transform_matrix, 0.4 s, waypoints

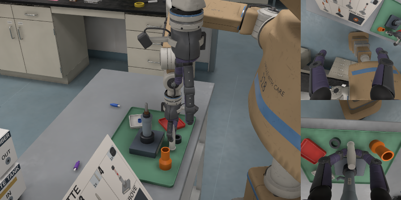R 337 -217 72, -1 0 -100, 36 93 0, 16, tips 0 -16 146, 0 17 146. L 370 177 481, 0 0 -100, 0 -100 0, 126, tips 0 75 146, 0 -74 147. Base. Camera 471 767 848, -5 -85 -53, -100 7 -2
right matrix: -0.933 0.361 -0.007 0.337 0.361 0.933 0.000 -0.217 0.007 -0.002 -1.000 0.072; gripper: 0.016; thumb: 0.000 -0.016 0.146; index: 0.000 0.017 0.146
left matrix: 1.000 0.000 -0.003 0.370 0.000 -1.000 0.000 0.177 -0.003 0.000 -1.000 0.481; gripper: 0.126; thumb: 0.000 0.075 0.146; index: 0.000 -0.074 0.147
base: 0.000 0.000 0.000

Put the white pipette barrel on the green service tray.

right matrix: -0.933 0.360 -0.001 0.337 0.360 0.933 0.003 -0.217 0.002 0.003 -1.000 0.062; gripper: 0.002; thumb: 0.000 -0.004 0.141; index: 0.000 -0.001 0.138
left matrix: 1.000 0.000 -0.002 0.369 0.000 -1.000 0.000 0.177 -0.002 0.000 -1.000 0.481
